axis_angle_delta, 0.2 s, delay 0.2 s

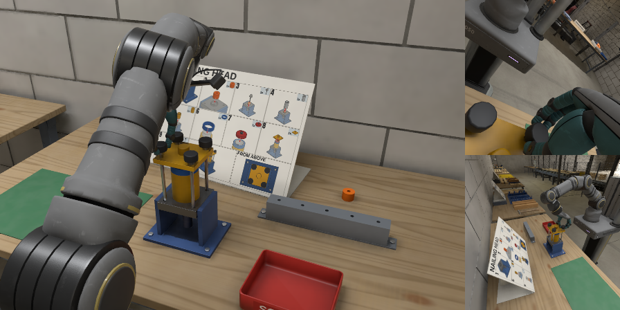R 462 143 227, 0 0 -100, -92 40 0, 20, tips 12 23 104, 20 55 105, 5 56 105. Base. Camera -174 -268 605, 82 33 -47, 38 -92 0

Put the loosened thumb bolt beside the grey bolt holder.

position: -0.1 0.1 7.4; rotation: 0.01 -0.01 -1.00 30.8; gripper: 0.6; thumb: 0.1 1.6 -0.5; index: -0.1 -0.9 -0.2; middle: 0.0 -0.8 -0.3
base: 0.0 0.0 0.0
